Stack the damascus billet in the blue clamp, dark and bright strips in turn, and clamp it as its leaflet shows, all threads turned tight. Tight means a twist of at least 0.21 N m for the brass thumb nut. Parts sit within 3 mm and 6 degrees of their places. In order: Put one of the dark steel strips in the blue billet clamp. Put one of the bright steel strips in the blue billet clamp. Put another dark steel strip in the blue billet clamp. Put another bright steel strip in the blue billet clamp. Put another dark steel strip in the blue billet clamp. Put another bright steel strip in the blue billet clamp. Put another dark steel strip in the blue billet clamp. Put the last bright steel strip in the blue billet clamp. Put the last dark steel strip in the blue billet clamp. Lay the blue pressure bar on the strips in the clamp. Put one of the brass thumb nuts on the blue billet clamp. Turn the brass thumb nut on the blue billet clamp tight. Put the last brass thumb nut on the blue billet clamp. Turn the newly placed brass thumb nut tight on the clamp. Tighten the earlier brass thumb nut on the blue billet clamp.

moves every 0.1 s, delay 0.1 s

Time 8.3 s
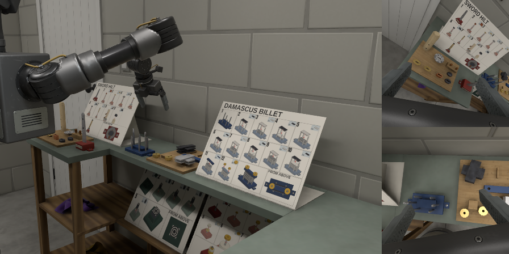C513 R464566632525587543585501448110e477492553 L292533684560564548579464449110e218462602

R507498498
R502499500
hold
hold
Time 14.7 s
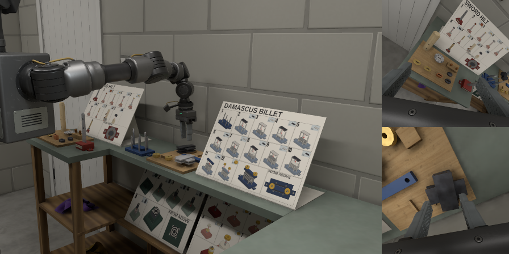C513 R495603641503600495453506588047e464521592 L292533684560564548579464449110e218462602

R500518500
R500519500
R499516500501499500500
R500509500
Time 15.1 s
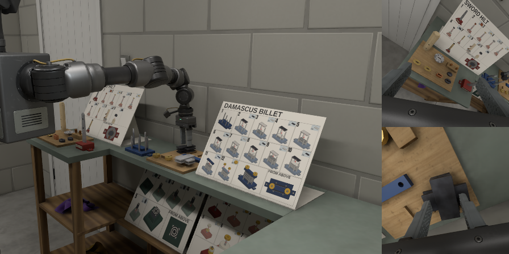C513 R495610641503600495453506588047e464525592 L292533684560564548579464449110e218462602

R500504500
hold
hold
hold
R500501500500500501460
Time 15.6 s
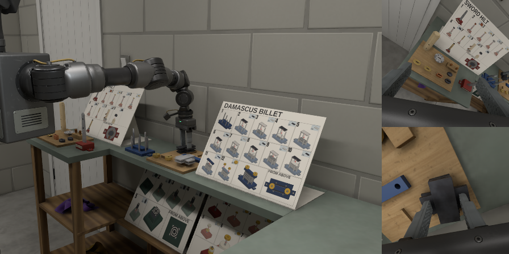C513 R495611641503600496452505588047e465527592 L292533684560564548579464449110e218462602

R500501500500500501460
R500501500500500500460
R500501500500500500490
R500501500500500500490
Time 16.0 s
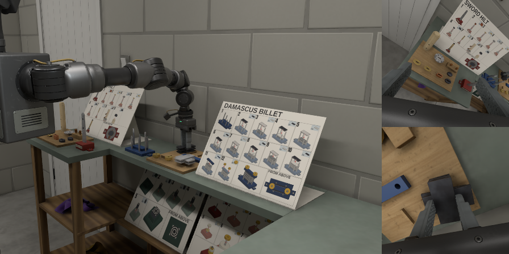C513 R495611641503600496452505588035e464527592 L292533684560564548579464449110e218462602

R500501500500501500490
hold
R500501500500500500500
hold
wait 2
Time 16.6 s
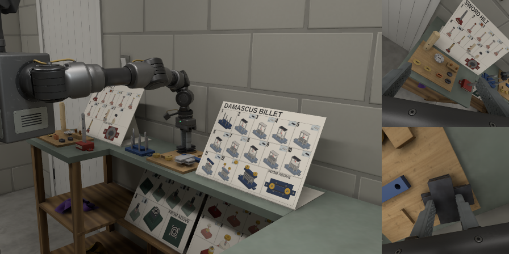C513 R495611641503600496452505588035e464527592 L292533684560564548579464449110e218462602

R500497500
R500493500500498500500
R501487500500494500500
R500482499500490500500e505482494
R499479499501486500500 L500500500
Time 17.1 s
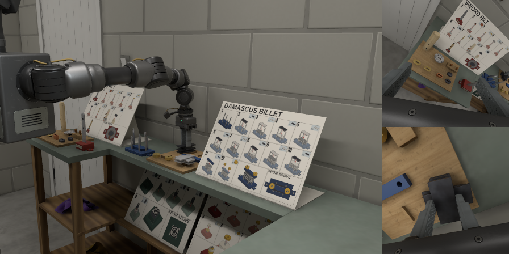C513 R495609641503600496449505586035e464525592 L292533684560564548579464449110e218462602

R497479499501483501500
R493482501500482501500
R489485502500482501500
R484488502500481500500 L500500500
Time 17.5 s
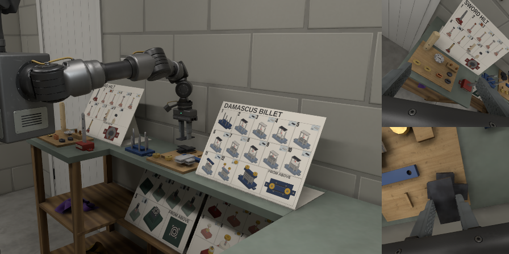C513 R494601641503600498431504572035e466517588 L292533684560564548579464449110e218462602

R481489502500481500500
R479489503500481501500
R478489503500481501500 L499500499
R479490503500482501500 L500500500
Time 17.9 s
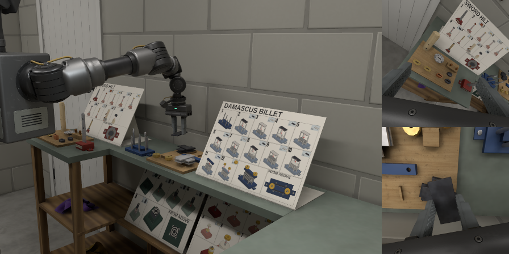C513 R487596642503600499413504550035e467512586 L292533684560564548579464449110e218462602

R479490502500482501500
R479490502500481501500e497486499
R479490503500481500500 L499500499
R478491504500481501500
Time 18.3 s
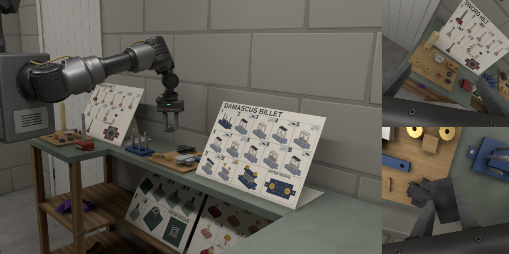C513 R477592643503600500402503521035e467505585 L293533684560564548579464449110e218462602

R478492503500481501500 L499500500
R478495503500481501500
R478497503500481500500
R477497503500481501500
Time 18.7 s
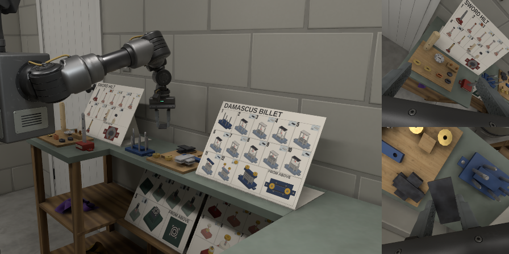C513 R467589644502600500400502493035e465502585 L292533684560564548579464449110e218462602

R477497503500482501500
R477498503500482501500
R477499503499481500500
R477498503499481500500e491492507
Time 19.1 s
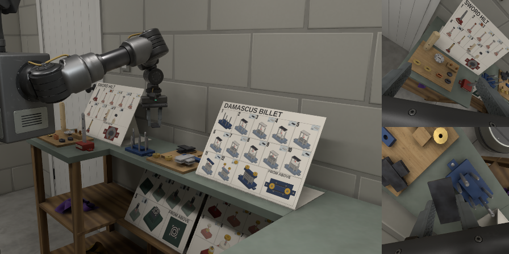C513 R459588646501600501405501470035e464501586 L292533684560564548579464449110e218462602

R477498503500481501500e491491506
R477498502500482501500
R478499502500483500500
R482502503500485500500
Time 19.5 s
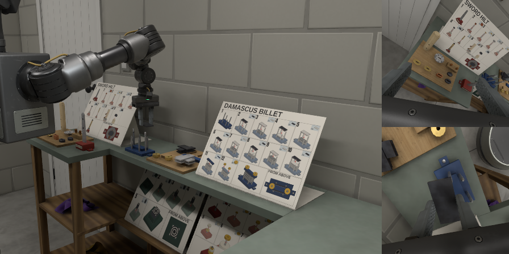C513 R449588647500600500416500445035e460498589 L292533684560564548579464449110e218462602

R487506502500488501500
R492507501500493501500
R496506500500497500500
R499504500
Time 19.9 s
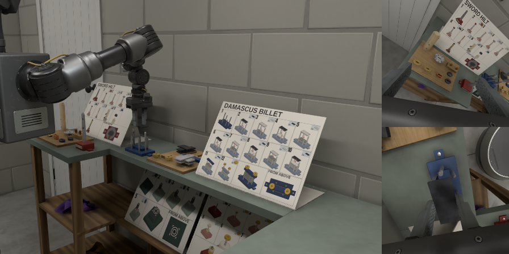C513 R443590648500600500427500431035e458498591 L292533684560564548579464449110e218462602

hold
hold
hold
R500501499
R499503499
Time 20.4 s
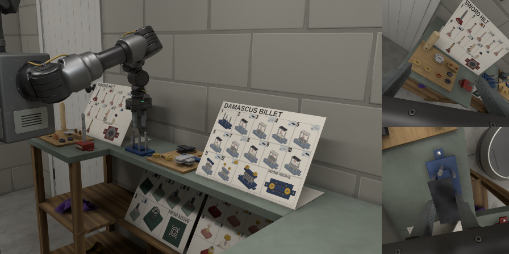C513 R443591648500600500428500431035e458499592 L292533684560564548579464449110e218462602

R499505499
R499507500500500501500
R500510500
R500513499
